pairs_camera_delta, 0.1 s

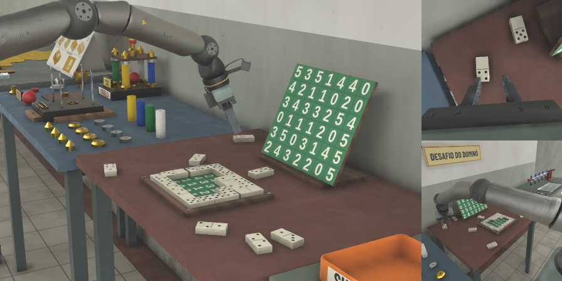R 65 -38 1664, 37 88 30, 14 27 -95, 40. Base. Camera 475, 0 -96 -28

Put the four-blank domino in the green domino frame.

position x=+7 y=+2 z=+20 rotation rx=+0.5 ry=+2.0 rz=-1.5
